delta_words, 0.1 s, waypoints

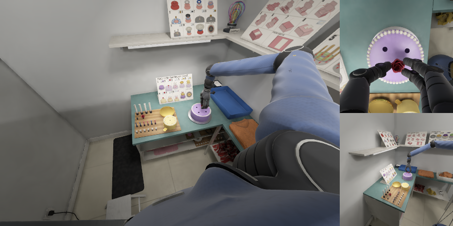R 319 760 812, 0 100 -1, 13 -1 -99, 25, tips 0 -23 177, 15 26 178, -15 24 178. Base. Camera 912, 0 73 68, 100 0 0

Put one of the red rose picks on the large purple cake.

R left 2 down 3 away 2 tipaway 0 close 15t500509497i500492498m500494498 B500500500
